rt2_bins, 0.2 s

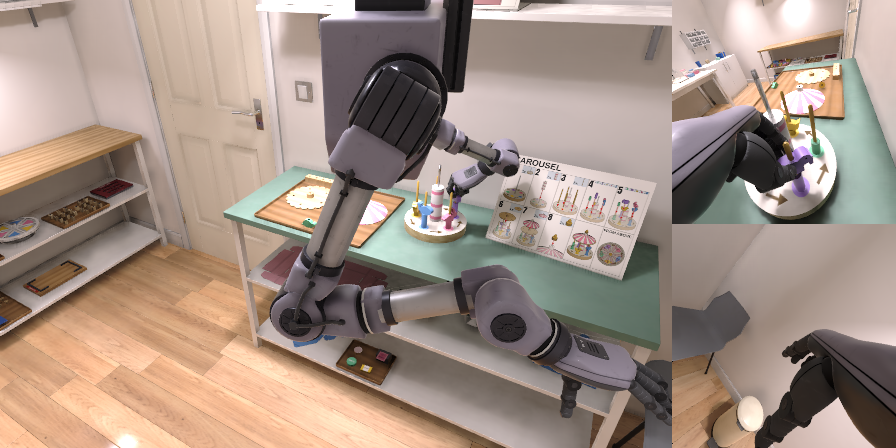R 380 -302 306, 36 -12 -92, 93 13 35, 96, tips 15 -12 123, 26 105 124, 5 106 125, -16 106 122, -40 102 103. L 136 656 137, -15 33 -93, 93 37 -2, 10, tips 15 -34 124, 22 -60 125, 5 -58 125, -12 -43 56, -28 -40 51. Base. Camera 131 -809 885, -25 82 -52, 96 27 -4

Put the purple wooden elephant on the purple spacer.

0 128 128 128 128 128 128 0 128 128 128 128 128 128 128 128 128 128 128 128 128 128 128 128 127 121 128 128 128 255 128 132 130 128 127 129 128 126 129 128 128 128 128 128 128 128 128 128
